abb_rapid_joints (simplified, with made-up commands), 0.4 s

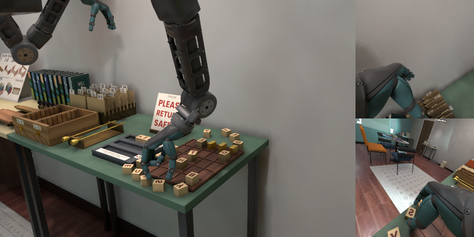R joints 16 81 -80 90 -67 57 53, 116 -478 842, -22 -12 -97, -48 88 0, 24, tips 15 20 125, 15 74 125, 6 43 74, -10 40 66. L joints 25 13 -28 132 6 -114 33, 458 116 1211, 0 0 -100, -100 0 0, 96, tips 15 12 123, 21 -106 124, 4 -106 125, -13 -107 122. Torso joints 548. Camera -414 -1000 1235, 73 61 -31, 63 -78 -6
T_ROB_R: MoveAbsJ [15.8,80.6,-79.7,89.7,-67.0,56.8,53.0], v10, fine, tool0;
T_ROB_R: g_MoveTo 23.8;
T_ROB_R: Set_thumb [14.5,20.0,124.7];
T_ROB_R: Set_index [14.9,74.1,125.2];
T_ROB_R: Set_middle [6.5,43.5,74.0];
T_ROB_R: Set_ring [-9.9,40.1,66.0];
T_ROB_L: MoveAbsJ [24.8,13.4,-27.9,131.5,6.3,-114.3,32.9], v10, fine, tool0;
T_ROB_L: g_MoveTo 96.0;
T_ROB_L: Set_thumb [15.0,12.0,123.1];
T_ROB_L: Set_index [21.1,-105.6,124.2];
T_ROB_L: Set_middle [4.0,-106.2,125.3];
T_ROB_L: Set_ring [-12.6,-106.9,121.5];
Set_torso [548.1];

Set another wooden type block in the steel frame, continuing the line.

T_ROB_R: MoveAbsJ [15.2,78.4,-80.0,86.8,-66.8,56.3,51.7], v40, fine, tool0;
T_ROB_R: g_MoveTo 14.3;
T_ROB_R: Set_thumb [14.6,27.2,124.7];
T_ROB_R: Set_index [14.9,68.1,125.3];
T_ROB_R: Set_middle [6.5,43.6,74.2];
T_ROB_R: Set_ring [-9.9,40.1,66.1];
